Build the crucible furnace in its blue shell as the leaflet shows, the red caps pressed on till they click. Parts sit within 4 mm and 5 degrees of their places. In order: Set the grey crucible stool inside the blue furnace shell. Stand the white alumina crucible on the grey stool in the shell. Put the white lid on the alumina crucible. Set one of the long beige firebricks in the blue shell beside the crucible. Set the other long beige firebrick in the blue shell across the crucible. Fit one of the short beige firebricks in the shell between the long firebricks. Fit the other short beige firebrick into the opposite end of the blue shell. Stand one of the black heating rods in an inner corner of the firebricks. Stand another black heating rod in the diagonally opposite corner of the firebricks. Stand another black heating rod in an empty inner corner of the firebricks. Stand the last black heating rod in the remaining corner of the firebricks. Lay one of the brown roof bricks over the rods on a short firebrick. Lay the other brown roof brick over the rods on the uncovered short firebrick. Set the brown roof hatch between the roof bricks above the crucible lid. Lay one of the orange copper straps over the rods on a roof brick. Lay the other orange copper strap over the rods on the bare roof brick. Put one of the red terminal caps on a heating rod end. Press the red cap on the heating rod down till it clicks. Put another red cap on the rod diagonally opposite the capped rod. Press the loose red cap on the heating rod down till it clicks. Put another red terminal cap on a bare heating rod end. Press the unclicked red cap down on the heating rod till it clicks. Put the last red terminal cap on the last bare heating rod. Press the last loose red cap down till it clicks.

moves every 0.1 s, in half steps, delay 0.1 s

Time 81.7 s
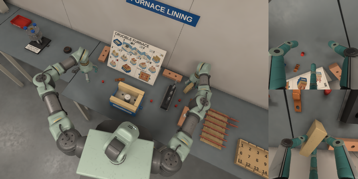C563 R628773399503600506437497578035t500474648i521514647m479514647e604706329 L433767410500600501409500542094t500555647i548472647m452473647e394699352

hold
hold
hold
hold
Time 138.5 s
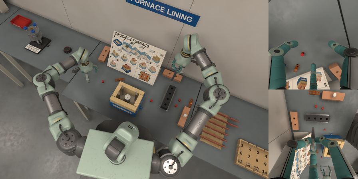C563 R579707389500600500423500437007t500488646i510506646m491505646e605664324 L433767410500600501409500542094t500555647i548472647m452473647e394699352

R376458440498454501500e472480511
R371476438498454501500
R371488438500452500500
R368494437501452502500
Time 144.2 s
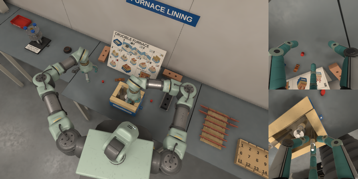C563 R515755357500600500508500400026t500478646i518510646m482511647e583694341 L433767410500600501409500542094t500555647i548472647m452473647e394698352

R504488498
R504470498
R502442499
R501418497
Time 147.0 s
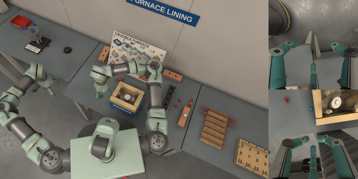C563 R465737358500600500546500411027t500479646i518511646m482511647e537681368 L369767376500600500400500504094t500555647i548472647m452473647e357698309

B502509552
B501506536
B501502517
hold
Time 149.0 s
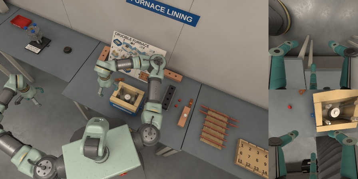C563 R476736368499600501545501411093t500445646i547527647m453527647e543680375 L351767359500600501400500491094t500555647i548472647m452473647e346698289

R636508562503532501500
R636508562503532501500
R634508562503534501500
R634508562502534499500
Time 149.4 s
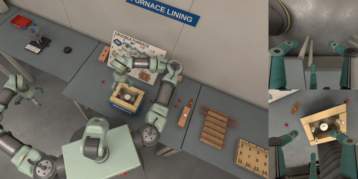C563 R497737378499600502529502404095t500445647i548528647m452528647e565682369 L351767359500600501400500491094t500555647i548472647m452473647e346698289

R634508562502536499500
R634508562504536498500
R634508562504536500500
R636510562504536498500
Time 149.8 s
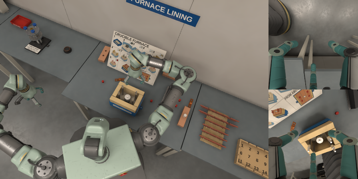C563 R518739388500600503509503400095t500445647i548528647m452528647e582684360 L351767359500600501400500491094t500555647i548472647m452473647e346698289

R636510562502534499500
R634508562502534499500
R633508561504534498500
R633508561504534498500
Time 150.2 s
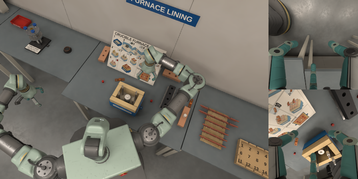C563 R540741398500600504490504401095t500445647i548528647m452528647e593686351 L351767359500600501400500491094t500555647i548472647m452473647e346698289

R633510561504532498500
R634508562504530498500
R634510562504528498500
R631518561504526498500
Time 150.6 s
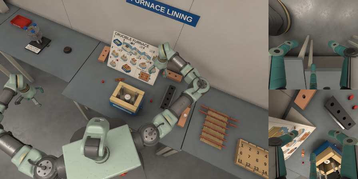C563 R561743409501600505473505404095t500445647i548528647m452528647e598687346 L351767359500600501400500491094t500555647i548472647m452473647e346698289

R628528559502524499500
R622546557502520499500
R615562551502516499500
R601584545
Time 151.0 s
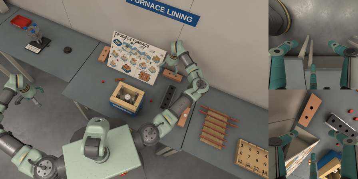C563 R581748418502600505461506408095t500445647i548528647m452528647e598689346 L351767360500600501400500491094t500555647i548472647m452473647e346698289

R584602537
R561616526
R542618518
R524604508
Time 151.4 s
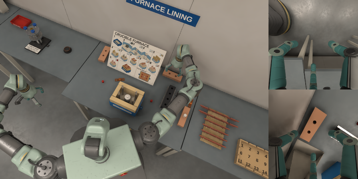C563 R595765425502600505458506409095t500445647i548528647m452528647e594695350 L351767360500600501400500491094t500555647i548472647m452473647e346698289

R511580504
R508552503
R504528503t500497500
hold
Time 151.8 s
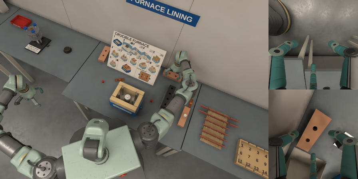C563 R596777425503600508458508410093t500447647i548528647m452528647e591702352 L350767359500600501400500491094t500555647i548472647m452473647e346698289

Rt500496500
Rt500496499
hold
hold
Rt500496499
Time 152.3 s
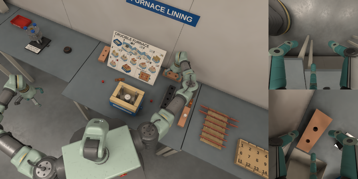C563 R596777425504600509458510410094t500446647i548528647m452528647e592702352 L350767359500600501400500491094t500555647i548472647m452473647e346698289

hold
Rt500495499
hold
Rt500495499
Rt500495499
hold
R504508500t500495499
R504522500490500503500
R506538499488500503500t500495499
R506550499
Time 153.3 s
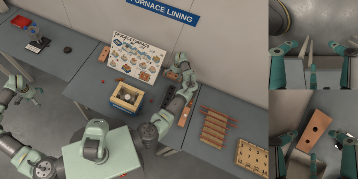C563 R597779425504600509458510410095t500444646i548528647m452528647e592703352 L350767359500600501400500491094t500555647i548472647m452473647e346698289

R506550499489502505500
R506544499
R504532500
R504520500
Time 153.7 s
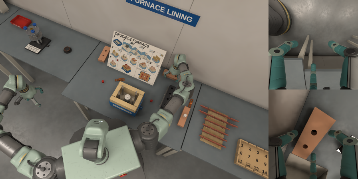C563 R597786425503600508457508410095t500444647i548528647m452528647e588707354 L350767359500600501400500491094t500555647i548472647m452473647e347698289

hold
Rt500497499
hold
hold
Rt500505500i488493500m512493500
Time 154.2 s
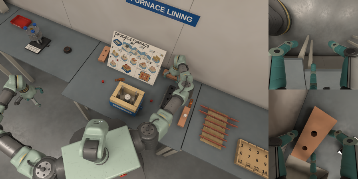C563 R597787425503600508457509410095t500445646i548528647m452528647e588708354 L350767359500600501400500491094t500555647i548472647m452473647e347698289

Rt500520500
hold
Rt500514499i494496500m506496499
Rt500511498i492493499m508493498
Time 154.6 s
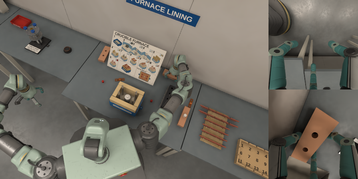C563 R597788426503600507457507410074t500457647i539525647m461525647e587708355 L351768360500600500400500491094t500555647i548472647m452473647e347698289

Rt500512498i490488498m510488497
Rt500514498i487484497m512484496
Rt500515498i486481496m512481496
Rt500516498i485478495m513479496
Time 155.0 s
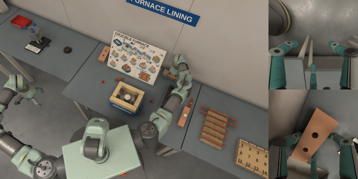C563 R597788425503600505457506410071t500457648i537524647m464523646e586708355 L351767359500600501400500491094t500555647i548472647m452473647e346698289

Rt500518497i486477493m513478495
hold
hold
R499480498
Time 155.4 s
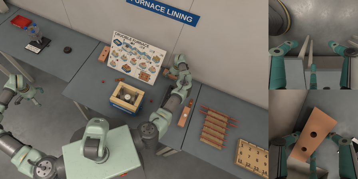C563 R597788425502600505457505410069t500453648i535520647m464519647e586708356 L351767359500600501400500491094t500555647i548472647m452473647e346698289

R499456498
R499420498
R496386497i502503501m499503500
R496360495i503506501m499506500
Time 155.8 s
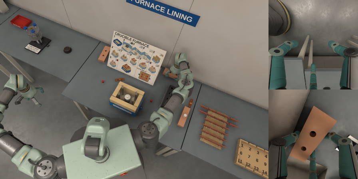C563 R597782425502600504457504410068t500452649i534518646m465518647e587706355 L351767360500600500400500491094t500555647i548472647m452473647e346698289

R493348495500498500500i504507501m498506500
R489346492500496500500i503499500m498498499
R489344490500490500500i503489500m499488499
R483344488498480501500i502480498m499479498
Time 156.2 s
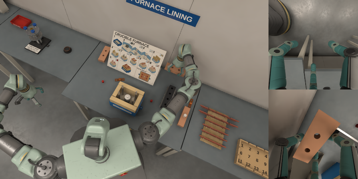C563 R597759425502600504458504409072t500463648i537530647m464530646e592695352 L351767360500600501400500491094t500555647i548472647m452473647e346698289

R480346485498470501500
R471350481498460501500
R461360474497454499500i498494500m501493501
R443382463497450499500i497493500m502492501
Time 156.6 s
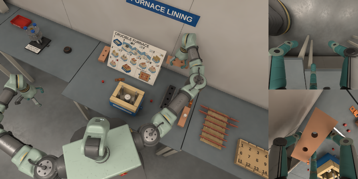C563 R593736423501600504474504404071t500456648i537522646m464523646e594685350 L351767360500600500400500491094t500555647i548472647m452473647e346698289

R424410452497450499500i497491500m502490501
R408444442498450501500i497486500m503486500e516476479
R401470436498450501500i497483498m503483498e516484481
R398488436498450501500i497481497m504480496
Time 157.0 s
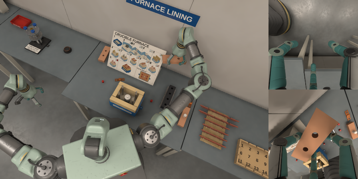C563 R582722416500600503501503400070t500457648i536524648m464524648e596678347 L351767360500600500400500491094t500555647i548472647m452473647e346698289

R398494436497448499500
R398496436497448499500
R399496437497448499500
R399496437496450502500
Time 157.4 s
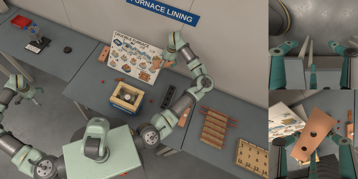C563 R565722407501600502529502404070t500453649i536520647m464519647e598677344 L351767360500600500400500491094t500555647i548472647m452473647e346698289

R399496437496450502500
R396496436498450501500
R396496435498450501500
R393496434497448499500
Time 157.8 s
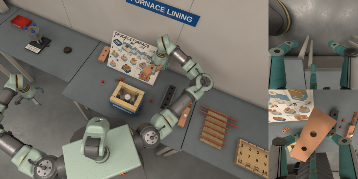C563 R549722397500600500555500416070t500453649i536519647m464519647e597676345 L351767360500600501400500491094t500555647i548472647m452473647e346698289

R390496433497448499500
R386496428497448499500
R381496426498450501500
R377498423500452500500
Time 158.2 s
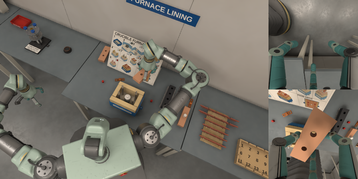C563 R532722387501600499576499435070t500453649i536519647m464519647e592675350 L351767360500600501400500491094t500555647i548472647m452473647e346698289

R375504424500456500500
R383526427500466500500
R396550435498476501500
R423574450498486501500
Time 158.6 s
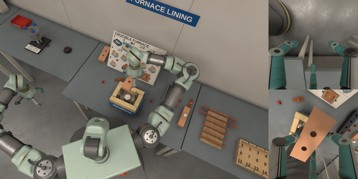C563 R512724375502600500589498454070t500453649i536519647m464519647e581673359 L351767359500600501400500491094t500555647i548472647m452473647e346698289

R451582466
R476576483
R491560491
R499536494
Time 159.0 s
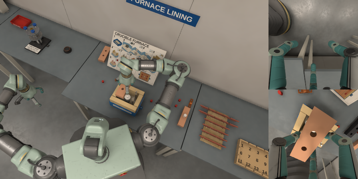C563 R504737370502600499591498458070t500453649i536519647m464519647e573679365 L351767360500600501400500491094t500555647i548472647m452473647e346698289

R500516496
R501504497
hold
hold
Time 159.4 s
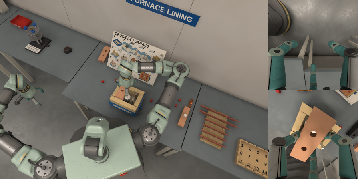C563 R503740370502600499591498458070t500453649i536519647m464519647e573682365 L351767359500600501400500491094t500555647i548472647m452473647e346698289

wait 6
R499496498
hold
hold
hold
R497500499503502507500
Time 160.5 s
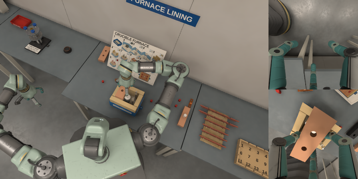C563 R503740370502600499591498458070t500453649i536519647m464519647e572682365 L351767359500600501400500491094t500555647i548472647m452473647e346698289

R492502502508502516500
R488506503513502527500
R487506504516502534500
R487508504518504538500
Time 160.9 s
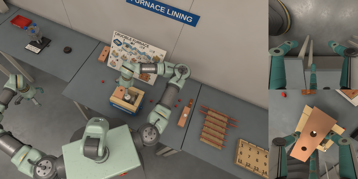C563 R502741371493600503590508458070t500453649i536519647m464519647e575684364 L351767359500600501400500491094t500555647i548472647m452473647e346698289

R486508502517504536500
R487512502512502525500
R490516503
R494522501503500505500
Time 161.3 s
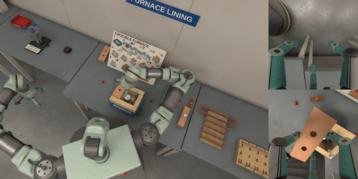C563 R499743372476596512586527458070t500453649i536519647m464519647e583690360 L351767359500600501400500491094t500555647i548472647m452473647e346698289

R497524499
R503522496
R505520496
R505518496499500498500e501502502
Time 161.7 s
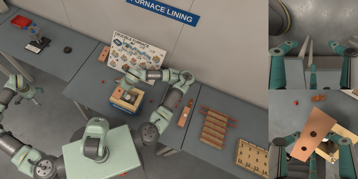C563 R498747372475596513586528458070t500453649i536519647m464519647e583692359 L351767360500600501400500491094t500555647i548472647m452473647e346698289

R501516497497500495500
R496512500493500486500
R492508502489500477500
R492502502490500478500
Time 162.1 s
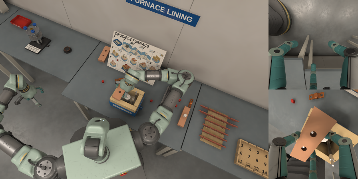C563 R498750372479597511587524457070t500453649i536519647m464519647e582692360 L351767359500600501400500491094t500555647i548472647m452473647e346698289

R496500500
hold
hold
hold
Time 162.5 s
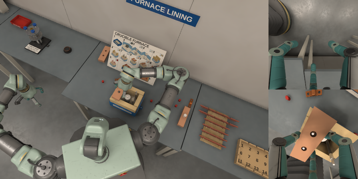C563 R498751372486599507589515456070t500453649i536519647m464519647e576691364 L351768360500600501400500491094t500555647i548472647m452473647e346698289

R502496499500500500500
R502498499
R500506500498500496500
R499514498497498495500
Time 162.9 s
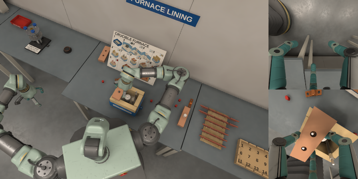C563 R498751372487599507589515456070t500453649i536519647m464519647e576691364 L351767359500600501400500491094t500555647i548472647m452473647e346698289

R497522499497498493500
R496526500497496493500
R496526500497498493500
R498524501497498495500
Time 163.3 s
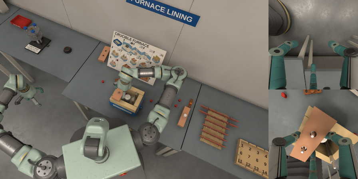C563 R497755372490599504590511457070t500453649i536519647m464519647e574692365 L351767359500600501400500491094t500555647i548472647m452473647e346698289

R499520498
R499516498
R501510497
hold
